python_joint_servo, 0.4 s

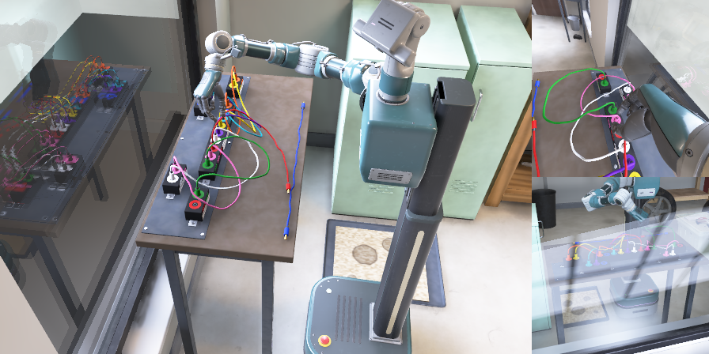R joints 66 48 -49 84 104 -85 -15, 550 -163 191, -35 20 -92, 58 81 -4, 9, tips 15 30 124, 15 63 125, 6 44 74, -10 40 66, -22 39 59. Torso joints 696. Base. Camera 197 1061 1120, 12 -72 -69, -99 -16 0
arm.servo_j([1.145, 0.842, -0.854, 1.460, 1.810, -1.490, -0.265])
arm.gripper.move(0.009)
arm.move_thumb(0.015, 0.030, 0.124)
arm.move_index(0.015, 0.063, 0.125)
arm.move_middle(0.006, 0.044, 0.074)
arm.move_ring(-0.010, 0.040, 0.066)
arm.move_little(-0.022, 0.039, 0.059)
torso.move(0.696)
base.move(0.000, 0.000, 0.000)

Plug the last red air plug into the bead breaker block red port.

arm.servo_j([1.135, 0.878, -0.860, 1.739, 1.821, -1.554, -0.602])
arm.move_index(0.015, 0.064, 0.125)
arm.move_little(-0.021, 0.039, 0.059)
